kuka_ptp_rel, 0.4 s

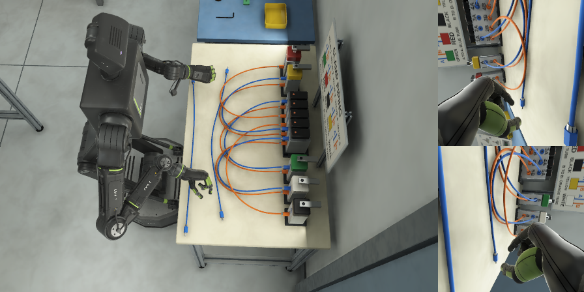R joints -10 53 -36 142 -26 -81 15, 345 -295 69, 37 -68 -64, 89 46 2, 13, tips 15 27 125, 15 67 125, 6 43 74, -10 40 66, -21 39 59. L joints -24 26 -19 142 -33 -73 -8, 333 290 63, 31 71 -63, -92 39 0, 13, tips 15 -27 125, 16 -67 126, 6 -43 74, -10 -40 66, -21 -39 59. Torso joints 453. Base. Camera 441 -787 1607, -3 42 -91, 100 4 -1

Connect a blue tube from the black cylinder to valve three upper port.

R: PTP_REL {A1 -15.79, A2 10.71, A3 8.63, A4 -0.18, A5 -3.43, A6 -3.26, A7 18.36}
R: GRIP(13.1)
L: PTP_REL {A1 -5.69, A2 -10.46, A3 -6.25, A4 0.21, A5 -19.89, A6 -5.85, A7 5.64}
L: GRIP(13.6)
